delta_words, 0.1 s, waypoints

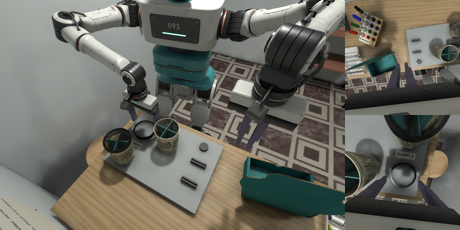R -135 610 468, 0 100 0, -87 0 50, 112. L 174 405 245, 0 100 0, -87 0 49, 16. Base. Camera 664, -3 77 64, 100 3 0

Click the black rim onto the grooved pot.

R up 1 tipaway 0 open 1 L left 1 down 1 tipaway 0 B500500500
